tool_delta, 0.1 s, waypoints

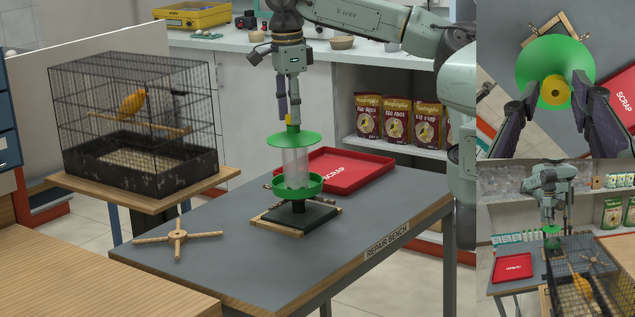R 72 461 1574, 0 100 0, -21 0 98, 37. Base. Camera 701, -3 33 94, 100 9 0

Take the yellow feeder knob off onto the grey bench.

R500500500500500532500 B500500500
